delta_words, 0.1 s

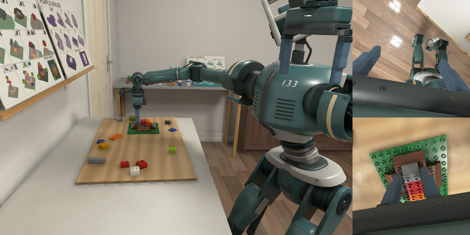R -189 442 1406, -2 100 0, -10 -1 99, 36. L 266 74 572, 0 100 0, -46 0 89, 110. Base. Camera 1310, 1 29 96, 100 -3 0

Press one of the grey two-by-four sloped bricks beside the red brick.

R left 1 up 18 near 2 tipaway 0 L right 0 B500500500
